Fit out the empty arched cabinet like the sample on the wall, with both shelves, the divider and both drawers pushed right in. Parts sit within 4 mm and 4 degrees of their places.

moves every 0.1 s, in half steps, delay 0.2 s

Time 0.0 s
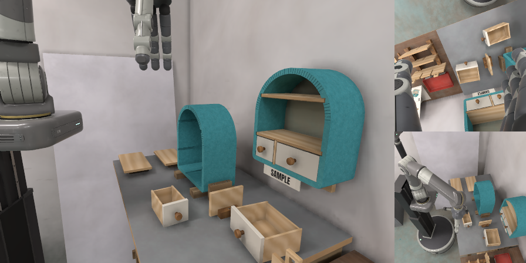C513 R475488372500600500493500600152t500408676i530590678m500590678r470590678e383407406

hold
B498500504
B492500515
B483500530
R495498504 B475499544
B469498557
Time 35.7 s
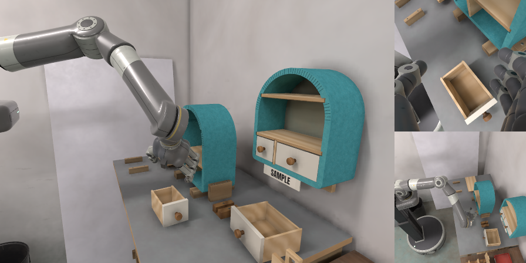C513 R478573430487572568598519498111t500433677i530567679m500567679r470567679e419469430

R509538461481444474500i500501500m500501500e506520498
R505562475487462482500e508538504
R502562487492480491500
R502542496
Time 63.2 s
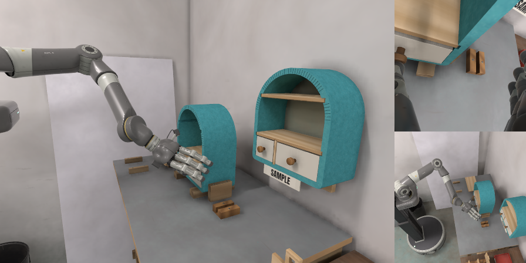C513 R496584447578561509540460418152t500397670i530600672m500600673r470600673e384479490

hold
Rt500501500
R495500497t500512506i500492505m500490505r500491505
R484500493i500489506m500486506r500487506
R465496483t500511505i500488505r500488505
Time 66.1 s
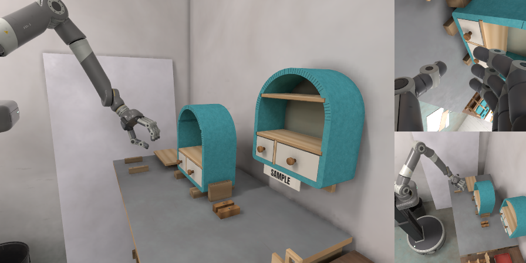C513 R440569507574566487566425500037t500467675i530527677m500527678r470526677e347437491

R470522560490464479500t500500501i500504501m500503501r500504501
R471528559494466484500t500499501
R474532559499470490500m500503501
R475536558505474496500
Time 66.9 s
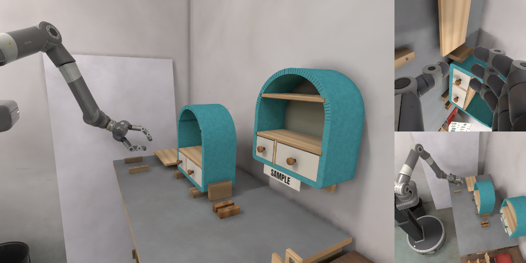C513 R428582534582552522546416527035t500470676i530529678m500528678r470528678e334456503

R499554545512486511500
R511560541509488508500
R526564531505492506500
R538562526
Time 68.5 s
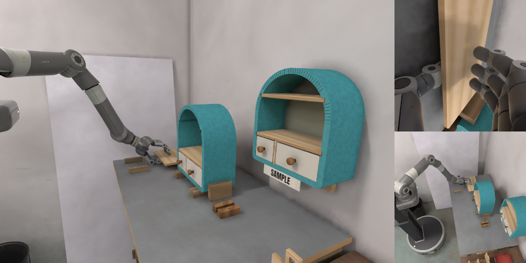C513 R448606556575556536550417525036t500470676i530529678m500528678r470528678e356482505

hold
Rt500502500i500495500m500495500r500495500
Rt500499500i500495500m500495500r500495500
Ri500495500m500495500r500495500
Ri500495500m500495500r500495500
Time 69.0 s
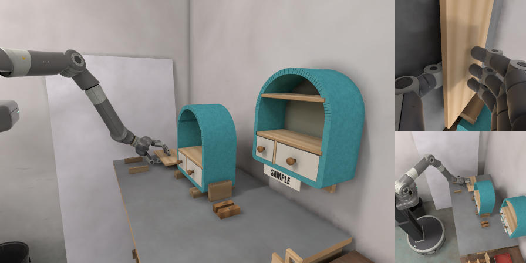C513 R448607556575556536550417525028t500472676i530524678m500523678r470524678e356482505

R500498500i500495500m500495500r500495500
Ri500495500m500495500r500495500
Ri500495500m500495500r500495500
Ri500495500m500494500r500495500
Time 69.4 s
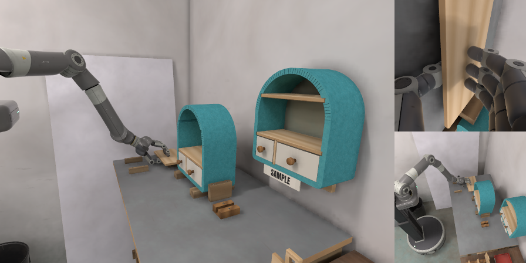C513 R449606556575556536550417524024t500470676i530518678m500518678r470518678e356482505

Ri500495500m500499500r500495500
Rt500507498i500498499m500497499r500498499
Rt500517495i500494497m500493497r500494497
Rt500526490i500489494m500488494r500489494
R500500500500500500500t500524490i500487494m500486494r500487494
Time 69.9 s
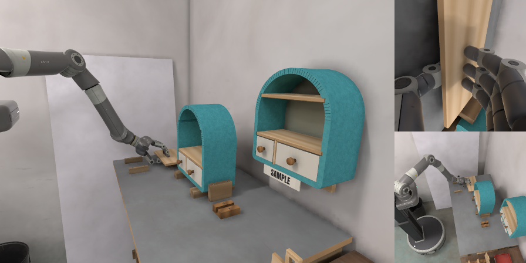C513 R449606556575555536550417524018t500473675i530514678m500514678r470514678e356482505

R500498500503500495500t500521492i500485494m500484494r500485494
R499496498507500489500i500484494m500483493r500484494
R499488498512500477500i500485494r500485494
R499476498519500463500i500487495m500486494
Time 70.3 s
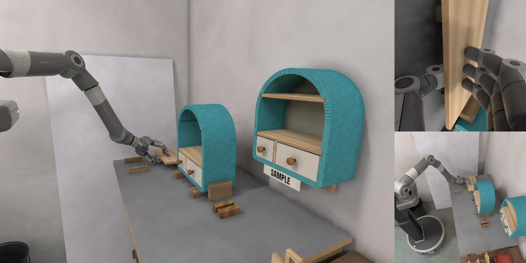C513 R449605556578550538545413522012t500478674i530512677m500513678r470512677e354484506

R496464498522500458500
R493454498521500456500
R487444490519500458500
R474436482519502460500t500518493i500488495m500488495r500488495
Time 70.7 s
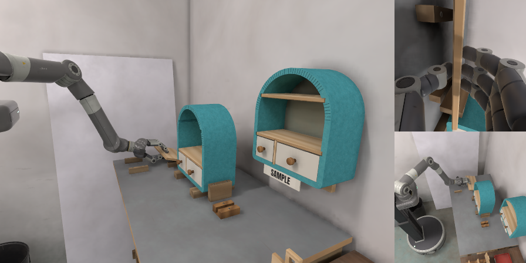C513 R448598556588520543518402509006t500480673i530510677m500510677r470509677e346495508

R452434468515502469500
R433436452513500476500
R422436443512500480500
R426438434509502482500
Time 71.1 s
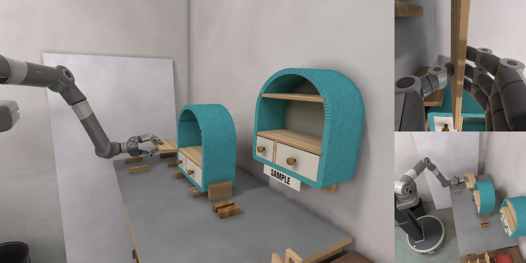C513 R438584549590496544496400498006t500480673i530510677m500509677r470509677e334497510

R444438422507502484500
R471436410507502486500
R502440401505502490500e473490499
R525448397e494498500
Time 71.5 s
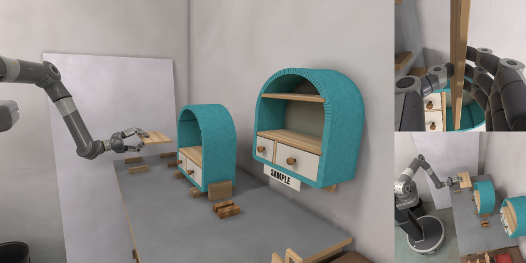C513 R425570532589486544487401494006t500480673i530510677m500509677r470509677e320493510

R543454396e508508501
R548456399e518518500
R550456398t500517494e521522500
R550456398e523532499
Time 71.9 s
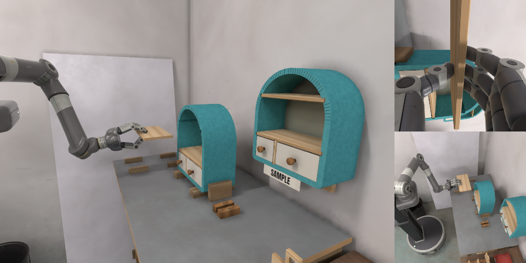C513 R433560510589484543485401493006t500480673i530510677m500509677r470509677e321493510

R548458399e530538498
R549458400e541540496
R550462405e546544495
R554470412e553550492
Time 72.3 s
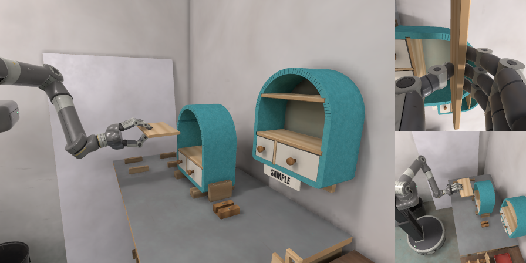C513 R444551488589483543485401493006t500480673i530510677m500510677r470509677e327499510

R554480431e558548488
R553488448e555538487
R541494465e545526488
R526498481
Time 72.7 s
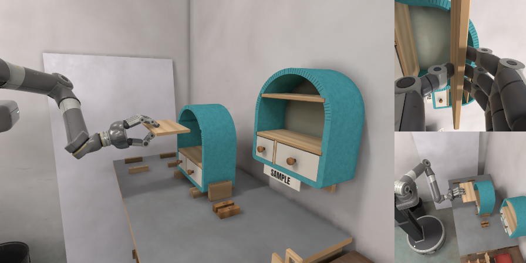C513 R455546472589483543485401493006t500480673i530510677m500510677r470509677e339509508

hold
R502498499
R500498500502500499500
Rt500516494i500487494m500487494
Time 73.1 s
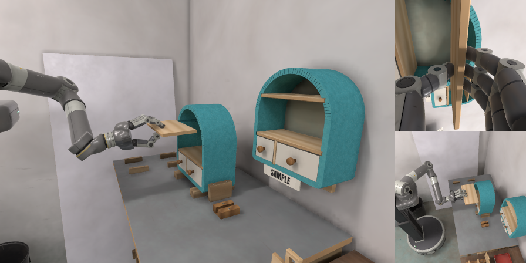C513 R459546469589483543485401493006t500480673i530510677m500510677r470509677e343511507

hold
hold
R502500499498500501500
R506500500497500503500
R511500504
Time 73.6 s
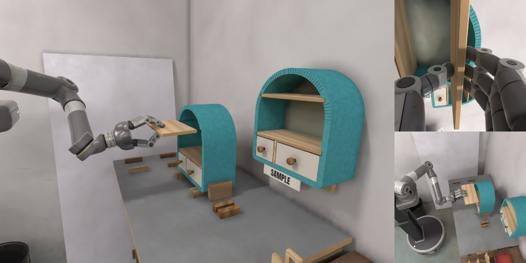C513 R459546469589483543485401493006t500480673i530509677m500509677r470509677e343511507

R516498507
R518498509500500500500
R518498509
R518498509
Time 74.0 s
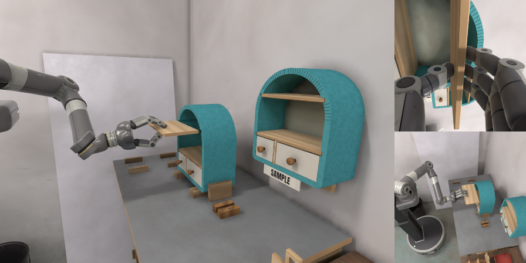C513 R462546470589485543486401494006t500480673i530509677m500509677r470509677e345509507

R523500512
R539500515
R555498519
R565498518
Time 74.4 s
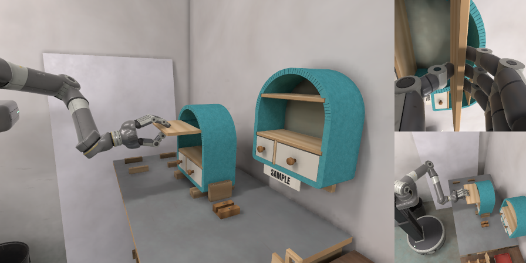C513 R465547474589485544486401494006t500480673i530509677m500509677r470509677e347508507

R567498517
R570498524
R571498531
R569498536t500520492i500490496m500490496r500490496
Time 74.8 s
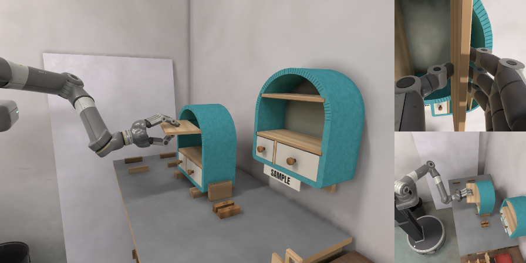C513 R476546477589485543486401494006t500480674i530509676m500509676r470509676e354506505

R567498535
R558498532
R550498528
R543498523
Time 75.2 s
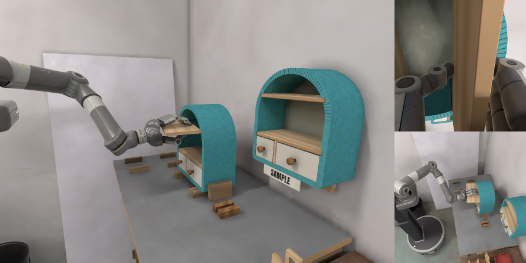C513 R488546482589484543486401494006t500480673i530509677m500509677r470509677e360505503

R542496525
hold
hold
R532496520
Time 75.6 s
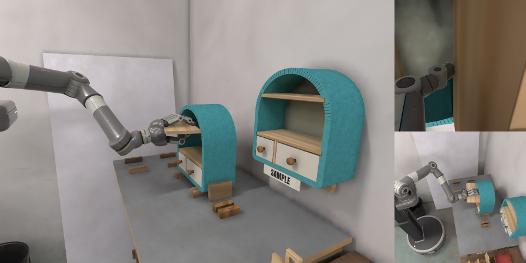C513 R489547483589484542485401493006t500481673i530510677m500510677r470510677e361505503

R523498515
R512498508
R501498502500496500500
R492498496500492500500
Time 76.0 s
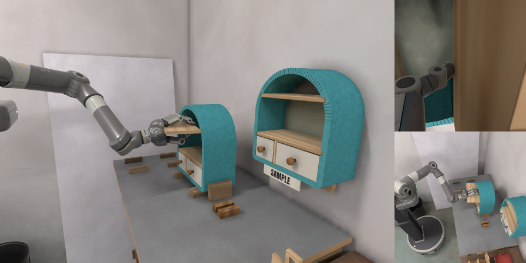C513 R489547483589484542485401493006t500481673i530510677m500510677r470510677e361505503

R484498493500488500500
R480498488500486500500
R482498489500488500500
R492500494500492500500
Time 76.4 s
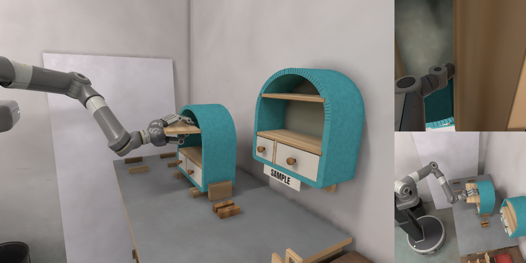C513 R487546482587483547485401492006t500481673i530510677m500510677r470510677e361507503

hold
hold
hold
R498498501
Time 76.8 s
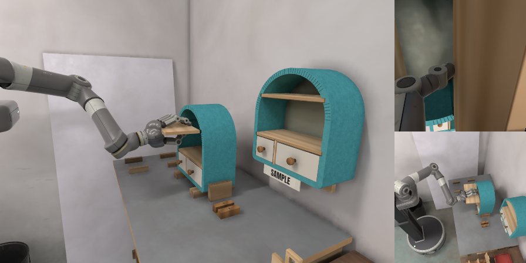C513 R485547481585483551486401491006t500481673i530510677m500510677r470510677e362509502

R497498503500498500500
R497500503502498499500
R498500501502498499500
R503500503500496500500
R507498505500494500500
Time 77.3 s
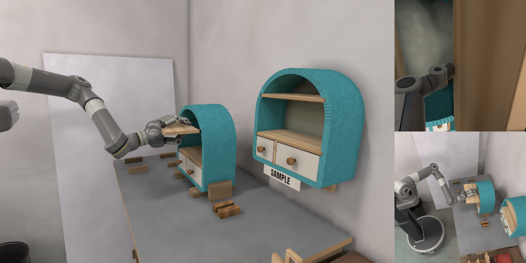C513 R485547481584482551485402491006t500481673i530510677m500510677r470510677e362510502

R511498504500492500500
R511500504500492500500
hold
hold
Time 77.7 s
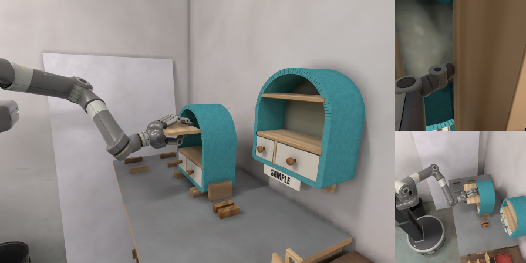C513 R486547482581482555485402490006t500481673i530510677m500510677r470510677e365512500

R500498500
hold
hold
R505498503
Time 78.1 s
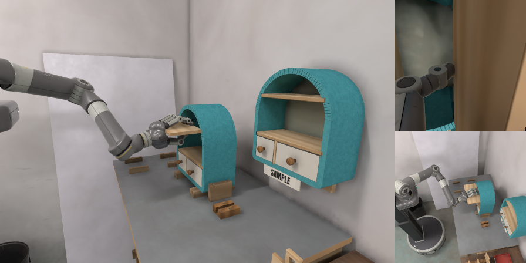C513 R487547482581481556485402489006t500481673i530510677m500510677r470510677e365512500

R514498507
R518498509
R521498509
R521498509
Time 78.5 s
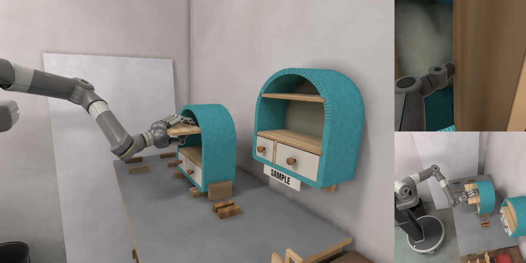C513 R489547483580481556485402489006t500481673i530510677m500510677r470510677e367512499

R521498509498500501500
R518498509
R515498506
R508498504
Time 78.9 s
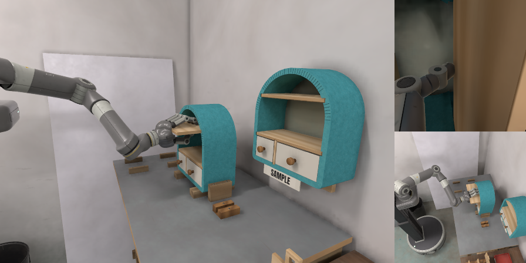C513 R494547485580482556485402489006t500481673i530510677m500510677r470510677e369511498

hold
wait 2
R499500498500498500500t500509497i500494498m500494498r500494498
Rt500499500i500499500m500499500r500499500
Rt500499500i500501500m500501500r500501500
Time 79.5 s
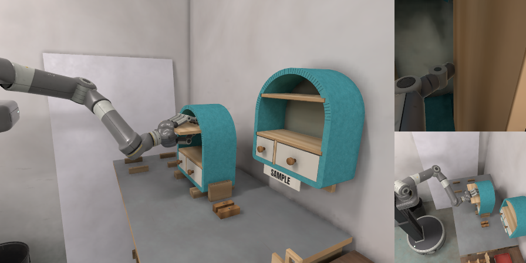C513 R495547486580482557485402489006t500481673i530510677m500510677r470510677e370512498

R500498500t500498500i500503500m500503500r500503500
Rt500497500i500504500m500504500r500504500
Rt500491501i500513500m500513500r500513500
Rt500486501i500515500m500515500r500515500
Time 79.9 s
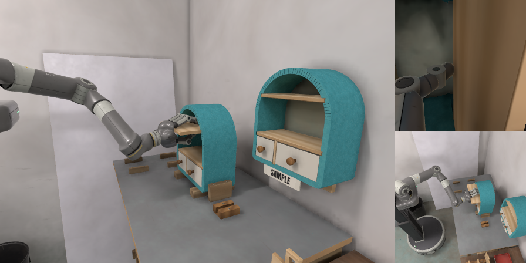C513 R495547486580481557485402489011t500478674i530512678m500512678r470512678e370512498

Rt500488501
Rt500495501
Rt500502501i500503500m500503500
R495500497
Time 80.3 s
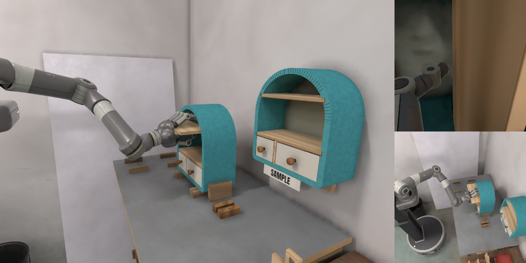C513 R495547486580481557485402489038t500466675i530527678m500527678r470527678e370512498

R486502493
R474502488498504501500r500501500
R462502483498506501500
R453500482500510500500
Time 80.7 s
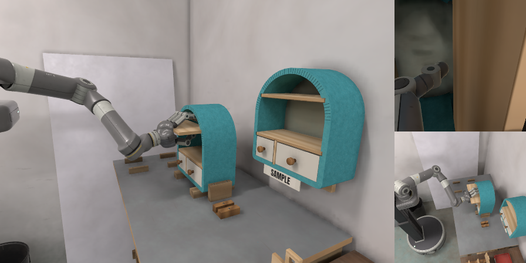C513 R493547485580481557485402489036t500469675i530528678m500528678r470528678e368511499

R451500479500516500500
R449500480500516500500
R451498479500516500500
R459498482500512500500
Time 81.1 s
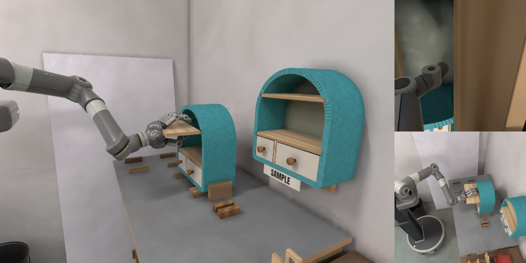C513 R483547480585482549484402491036t500469675i530528678m500528678r470529678e359508503

R471496488
R482496491
hold
hold
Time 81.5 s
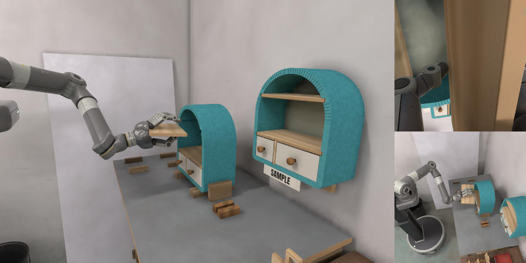C513 R474547477588482543484402492036t500469676i530528678m500528678r470529678e354506505

hold
hold
Rt500501500
Rt500499500i500496500m500496500r500496500
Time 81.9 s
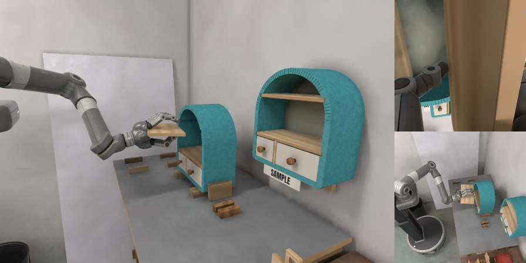C513 R474547477588482543484402492036t500469676i530528678m500528678r470529678e354506505

hold
Ri500496500m500496500r500496500
Ri500496500m500496500r500496500
Ri500496500m500496500r500496500
Ri500496500m500496500r500496500
Ri500496500m500496500r500496500
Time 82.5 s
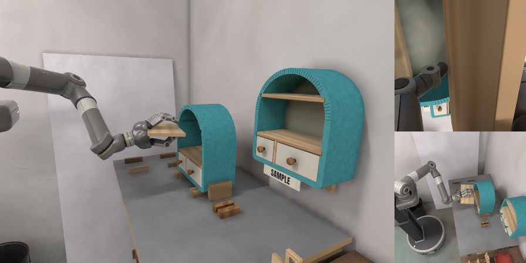C513 R474547477588482543484402492033t500468676i530523678m500523678r470524678e354506505

Ri500496500m500496500r500496500
Ri500496500m500496500r500496500
Ri500496500m500496500r500496500
Ri500496500m500496500r500496500
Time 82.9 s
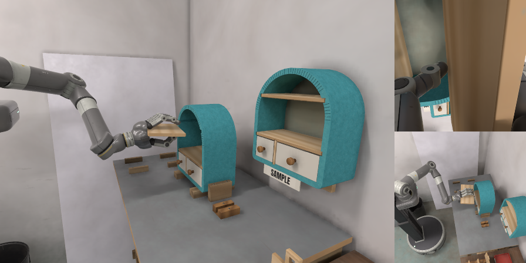C513 R474547477588482543484402492028t500467676i530519678m500519678r470519678e354506505

Ri500496500m500496500r500496500
Ri500496500m500496500r500496500
Ri500496500m500496500r500496500
Ri500496500m500496500r500496500
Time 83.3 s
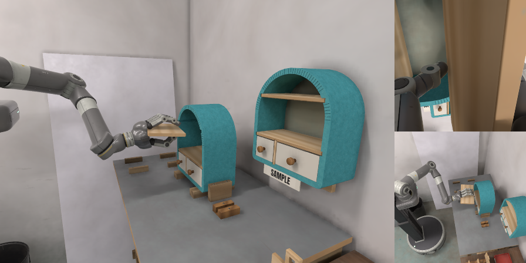C513 R474547477588482543484402492023t500468676i530514678m500514678r470514678e354506505

Ri500496500m500496500r500496500
Ri500496500m500496500r500496500
Rt500502500i500500499m500500499r500500499
Rt500510497i500497498m500497498r500497498
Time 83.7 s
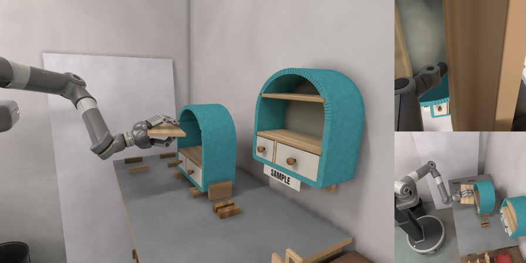C513 R474547477588482543484402492019t500468676i530509678m500510678r470510678e354506505

Rt500519494i500493496m500493496r500493496
Rt500525491i500490496m500490496r500490496
Rt500519492r500491496
R503500500498498501500t500520493i500490497m500489496r500489496
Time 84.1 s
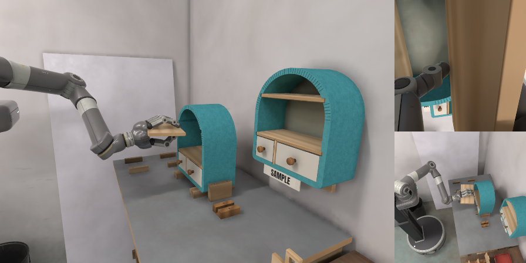C513 R474547477588482543484402492008t500475674i530506676m500506676r470507676e354506505

R510500502498496501500i500490496
R517498504500492500500r500489496
R522498505500490500500i500490496
R522498505498490501500t500520492
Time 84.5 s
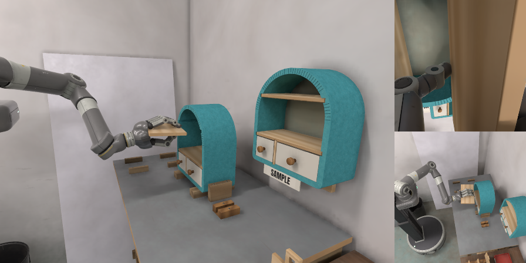C513 R476547477587482546484402491007t500475674i530505676m500505676r470506676e356508504

R518498506498490501500
R513498502
hold
hold
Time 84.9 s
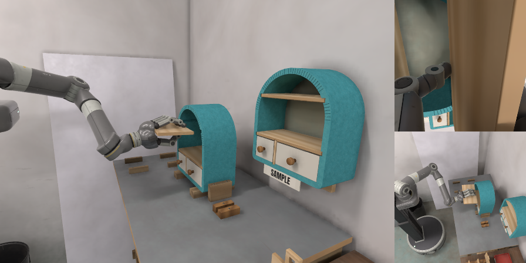C513 R480547478584482551484402491007t500475674i530505676m500505676r470506677e360511502

hold
hold
R500496500503498500500
R498494501504496499500
